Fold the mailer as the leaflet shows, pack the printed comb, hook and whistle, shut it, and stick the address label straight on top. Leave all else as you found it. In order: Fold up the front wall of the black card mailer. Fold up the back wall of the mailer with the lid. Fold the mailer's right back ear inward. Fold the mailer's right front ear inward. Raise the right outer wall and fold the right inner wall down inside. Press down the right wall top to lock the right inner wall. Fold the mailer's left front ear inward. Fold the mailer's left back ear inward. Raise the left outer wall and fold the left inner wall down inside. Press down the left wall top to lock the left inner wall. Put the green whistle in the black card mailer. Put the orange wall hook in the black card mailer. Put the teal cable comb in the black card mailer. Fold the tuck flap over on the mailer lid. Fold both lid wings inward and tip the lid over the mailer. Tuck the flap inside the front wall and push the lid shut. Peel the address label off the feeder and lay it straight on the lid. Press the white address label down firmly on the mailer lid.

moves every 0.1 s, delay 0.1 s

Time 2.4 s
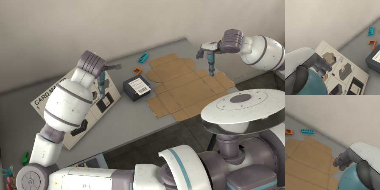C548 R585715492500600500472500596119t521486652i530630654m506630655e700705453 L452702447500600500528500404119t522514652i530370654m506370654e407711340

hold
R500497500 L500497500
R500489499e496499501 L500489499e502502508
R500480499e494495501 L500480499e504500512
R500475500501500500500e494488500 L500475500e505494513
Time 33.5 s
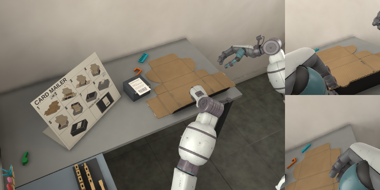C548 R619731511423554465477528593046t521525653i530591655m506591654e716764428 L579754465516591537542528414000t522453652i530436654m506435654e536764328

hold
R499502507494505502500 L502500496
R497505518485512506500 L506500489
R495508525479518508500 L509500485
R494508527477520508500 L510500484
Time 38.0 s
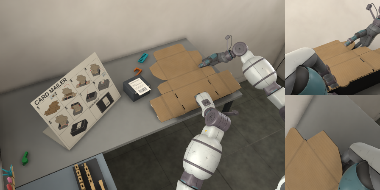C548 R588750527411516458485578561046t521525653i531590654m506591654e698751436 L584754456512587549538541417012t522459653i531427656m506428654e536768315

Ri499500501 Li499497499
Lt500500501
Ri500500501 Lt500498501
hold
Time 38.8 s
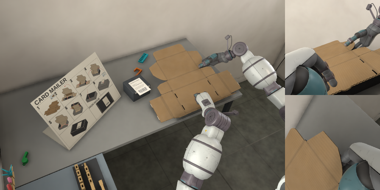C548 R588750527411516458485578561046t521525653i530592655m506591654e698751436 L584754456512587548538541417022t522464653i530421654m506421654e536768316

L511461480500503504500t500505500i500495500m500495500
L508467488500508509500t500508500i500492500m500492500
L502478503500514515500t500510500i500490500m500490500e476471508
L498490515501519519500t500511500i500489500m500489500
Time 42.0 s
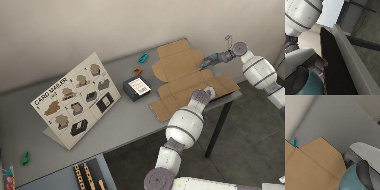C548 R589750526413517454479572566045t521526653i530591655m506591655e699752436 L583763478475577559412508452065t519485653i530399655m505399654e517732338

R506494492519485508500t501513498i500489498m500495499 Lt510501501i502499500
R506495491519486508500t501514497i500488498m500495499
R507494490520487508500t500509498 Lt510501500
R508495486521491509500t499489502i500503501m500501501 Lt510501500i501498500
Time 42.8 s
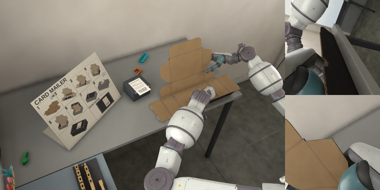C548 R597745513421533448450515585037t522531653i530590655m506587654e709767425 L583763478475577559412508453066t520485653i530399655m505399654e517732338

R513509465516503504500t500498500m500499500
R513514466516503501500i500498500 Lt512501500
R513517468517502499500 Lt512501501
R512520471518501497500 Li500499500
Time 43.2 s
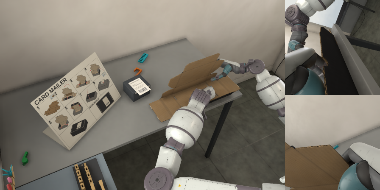C548 R602748500418543463454489588039t522529653i529588655m506589655e719780411 L583763478475577559412508453066t520485653i530399655m505399654e517732338

R511522474517500497500m500496499
R507516484510499498500
Rm499492498 Lt513502500
R499507499m499489498
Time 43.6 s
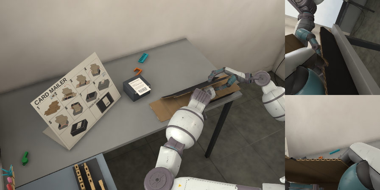C548 R606754492419552473455473585042t521529653i529587655m507594656e724784404 L583763478475577559412507453066t520485653i530398654m505399654e517732338

R498507500498500499500i501499500m499488497
Rm499487497
R499507499m499486496
Rm499485496
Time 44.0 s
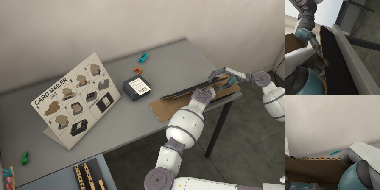C548 R606754492418552474455472585041t521529653i530587655m506593656e725785404 L583763478474577559412507453066t521485653i530398654m505399654e517732338

Rm500484496 Lt513502500
R498504502496500499500t500497501i500503500m500486496 Lt513502501
R494493516488499501500t500493501i500507500m499490496 Li500501500
R490482532481499503500t500494500m499493496 Lt513501501
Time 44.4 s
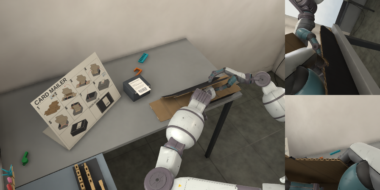C548 R606753492418551472455473585042t521527653i530588655m506589655e723783406 L583763478474577559412507453066t521485653i530398654m505399654e517732338

R489479544479499500500t500496500m499497498
R492484549481499495500m500502500
R502491551488498493500m500505501
R513497551495497493500m501507502
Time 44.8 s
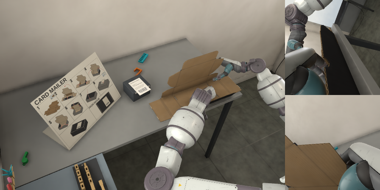C548 R602745509420541457452498588048t521522653i530594655m505586652e714768424 L583763478474577558412506452066t522485653i530399654m505399654e518732339

R519499550501496495500m501507502 Lt513502500
R517498549504496496500
R503503547504497496500m500503501
R488511542504497496500
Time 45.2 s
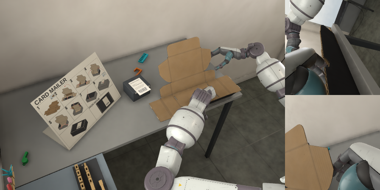C548 R610744530426547452446500584052t521522653i530594655m506593654e710751438 L583763478474577558412506452066t522486653i530399654m505399654e518732339

R483528520
R489540498
R500535481500503499500
R507516474500504500500
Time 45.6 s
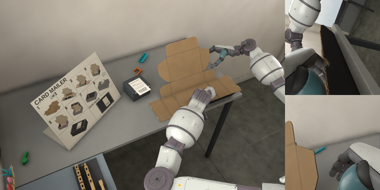C548 R605756535428550451444500583052t521522653i530594655m506594655e706752438 L583763478474577558412506452065t522485653i530399654m505399654e517732339

R508506470501507500500
R505504467500510500500
R499504467500511500500 Lt512501500
R492503468499511500500 Lt512501501
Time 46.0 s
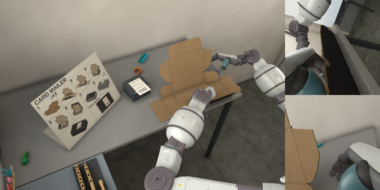C548 R608758523423551461455499589051t521523653i530594655m506594655e716768425 L583763478474577558412506452066t522485653i530399654m505399654e518732339

R484502471499510501500 Li500499501
R480501475500508501500t500502500i499497500m500498500
R484502482500505500500t500505500i499494500m500494500
R491502489t500509500i500491500m500491500
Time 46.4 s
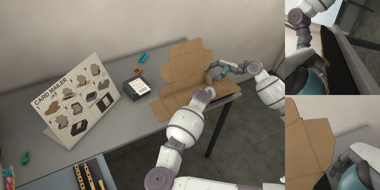C548 R602758511418550472467499595049t521524653i530592655m506593655e717776415 L583763478474577558412506452066t522485654i530399655m505399654e517732339

R495502492t501511500i500499500m500490500 Lt512502500i500500499
R495502492t501511500m500489500
R493502493500501500500t501504500m500498500
R491502495t500504500m500499499 Lt511501500
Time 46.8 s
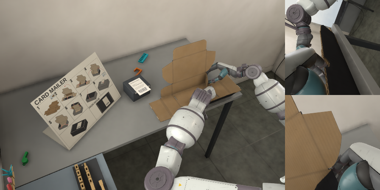C548 R600758508418550473469499595032t521535654i530590655m505585656e716778413 L583763478474577558412506452066t522486653i530399654m505399654e518732339

R489501498t501504499i500494499m500495498
R489501501t502516495i500486497m501490497 L499509500
R489501503t503526491i500480495m501486496
R490501504t503526490i500482495m501487496
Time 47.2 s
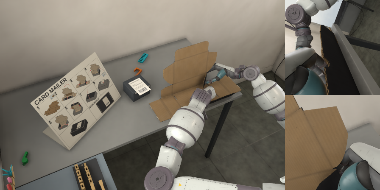C548 R596758507418550474469499595017t522544651i530582653m506580654e713778414 L583763478474577558412506452066t522485653i530398654m505399654e517732339

Ri500486496m500489496
Rt501511496m500491497 Lt510501500
Rt501508498i500491498
Rt500506498i500493498m500494498 Li500501501
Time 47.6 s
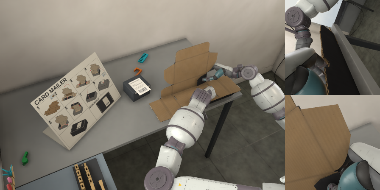C548 R595758508418550474470500595001t522553648i530575652m506574653e712777414 L583763478474577558412506452067t521486653i530399654m505399654e518732339

R500501502500497500500t500502499i500498499m500498499 Lt510500501
R503501505500495500500t500500499i500501499m500501499
R506501505499494500500 Li501500500
R509501505499494500500t500500499i500501500m500501500
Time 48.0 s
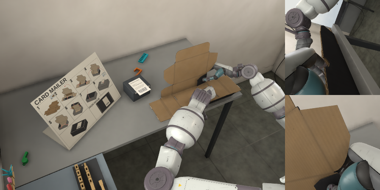C548 R595758509419550470465499594004t522552649i530577652m506575653e713775416 L583763478474577558412507452066t521485653i529399655m505399654e517732338

R509501504500493500500m500501500 Lt509501501
R511501503500494500500
R518501508500498500500t500495501i500503500m500505500
R524501513500502500500t499482503i500511501m501511500 Lt509501500
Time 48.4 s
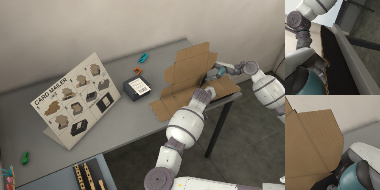C548 R600758509422550463457500590008t522551648i530580653m506578653e716773419 L583763478474577558412506452066t521485654i530399655m505399654e517732338

R518501511t499475504i500518501m500515501
Rt499478503i500515501m500512501
Rt500487502i500507501 Lt508500500
Rt500494501i500500501 Li500499499
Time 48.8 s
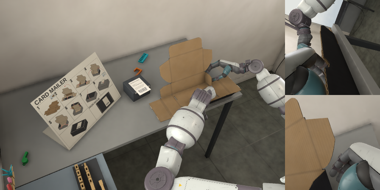C548 R606758512421550465459499591049t521526652i530597654m506593654e719773419 L583763478474577558412507452066t521486653i530399655m505399654e517732338

Lt508500500
Rt500499500i500497500
R499502501
R499503502
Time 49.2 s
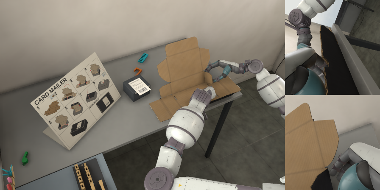C548 R606758512421550465459499591052t521522653i530595655m506594654e719773419 L583763478474577558412506452066t521486653i530399654m505399654e517732338

Li501500501
hold
hold
R516488497500502498500 L499504501t508499501
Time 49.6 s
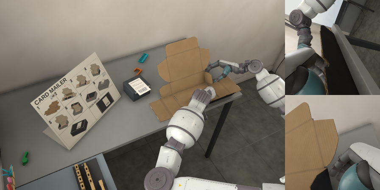C548 R606759513421550465459499591052t521522653i530595655m506594654e719773419 L583763478474577558412507452066t521486653i530399655m505399654e517732338

R533476493501503496500 L499500501
R542472490502504495500 L500495500t508500501
R541476485501503496500 L499492500i499500500
R537484474500503497500 L490493497496500497500
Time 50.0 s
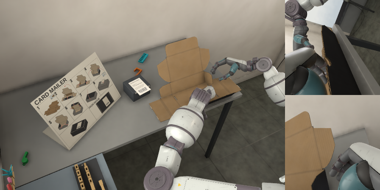C548 R619750509422555470464500593052t521522653i530595655m506594654e732773418 L583761478475578558412507452066t527485654i531399655m505399654e517731338

R534494465500504499500 L481496493492501496500t495500500e491483496
R532500460500504500500 L476497491491502495500t493500500
R530502457499503500500 L478498491491502495500
R527504455500503501500 L487504495494501497500
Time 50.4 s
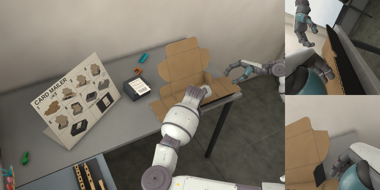C548 R633747495421556475470500595052t521522653i530595655m506594654e746780405 L575760475480584550412507453066t523485654i530399655m505399654e514725336

R523509454500503502500 L495510499
R520511453500503503500 L500514500
R516511452501503503500 L500512500
R500513455 L499511500t501500500
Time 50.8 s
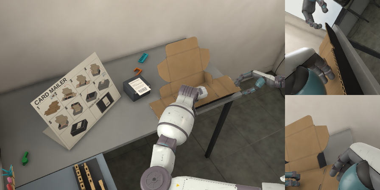C548 R642750475418554481476498597052t521522653i530595655m506594654e757787386 L574762474482586547412507453066t520485654i530399655m505399654e514726336

R483514462500501501500e492516467 L499510501t503500500
R483511478e489511481
R492505493 Lt505500500i501500500
hold
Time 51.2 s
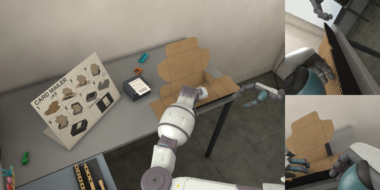C548 R638754462417553483478496597052t521522653i530594655m506594654e754792376 L573763474481586547412506453066t518485653i529398655m505399654e514726336

Lt506501500
R499502503499499500500 Lt506500500i501501500
R493506513498498501500 Lt507499500
R486510525497497501500
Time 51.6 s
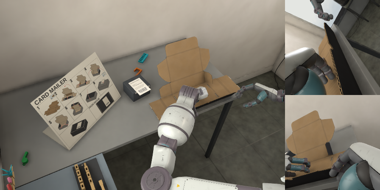C548 R638754463417553482477497597052t521522653i530594655m506594654e754791378 L574763474481586547412506454067t519486653i529399654m505399654e514726336

R482510532497495501500 Li501501500
R480507531497492501500 Lt508499501
R475505527498489501500 Lt508499501i501501500
R471502522500488500500 Lt509499501
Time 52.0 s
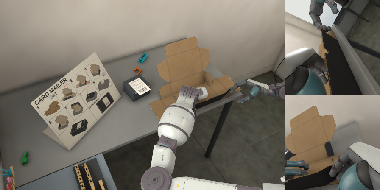C548 R630757474419550471467501594051t521522653i530594655m506594654e748787392 L574763474481586547412506454067t519486653i530399654m505399654e514726336

R467502513500489500500 Li501501500
R467501505500491500500t500501500i500499500m500499500
R474501502500495500500t500505500i500496500m500495500 Lt509498501
R484501503500498500500t500508500i500492500m500492500 L499510500
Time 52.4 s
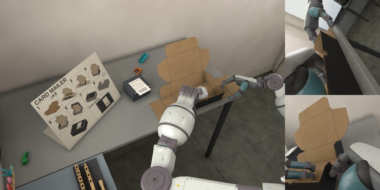C548 R618757478424550459453501588050t521523653i530592654m506594654e738784402 L574763474481586547412506454067t520486653i530398654m505399654e514726336

R490502504500499500500t500510500i500490500m500490500 Lt510499501
R491501504t500502500i500489500m500490500 Li501502501
R490501502t501503499i500498499m500501500
R489501499t502515497i500494498m500499499
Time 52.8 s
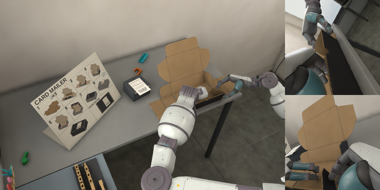C548 R613757480424550458451500587034t521527653i530581655m506582654e735783404 L574762474481586547412506454066t520486654i530399655m505399654e514725336

R491501495t503528492i500488495m500496497 Lt510498500i500501500
R493501493t503529492i500484495m500493497
R495502493t503524493i500484495m500491498
R496501493i500488497m500493499 Lt511498500
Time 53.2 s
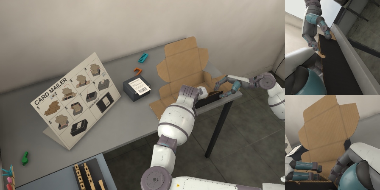C548 R610758477424550458452501587007t521547649i530570650m506578651e734784403 L573763474481586547412506454067t520486653i530399655m505399654e514725337

R496500495500499500500i500489497m500494500
Rt503514496i500487496m500495500
Rt503513496i499488496 Lt511495500
R497502499500500500500t502509497i499493498m500499500 Li501498500
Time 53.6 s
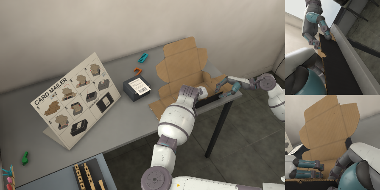C548 R610757476424550458451500587002t520547650i530569651m506570651e734784403 L573763474481586547411506454067t521488653i530401655m505399654e514725336

R500502499500502500500t501503499i500498499m500501500 Lt511494500
R504502500500505500500t500500499i501501500m500502500 Li501497500
R506502503500506500500m500502500 Lt511494500
R506501505500506500500t500500499i500501500m500502500 Lt512494500i501498500
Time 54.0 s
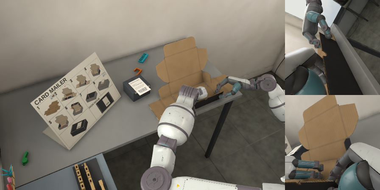C548 R611757475422550461455500589005t520546650i530570652m506571651e735786400 L573763474481586547411506454067t521486653i530399655m505399654e514725336

R506501507500506500500t500500499i500501500m500502500
R508501508500506500500t500502500 Lt512494500i501498500
R517501511500502499500t500499499i500503499m500504500
R524501512500498499500t501491502i500512501m500510502
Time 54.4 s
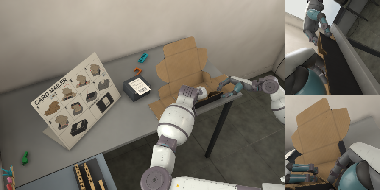C548 R614757478420550468463500593010t520542650i530572652m506574651e738786398 L573763474480586547411505454067t521486653i530399654m505399654e514725336

R518501510500497500500t501483502i500518502m500515502
R507502504t501482503i500518502m500516502
Lt512493501
Rt500494501i500505501m500506501 Li501498501
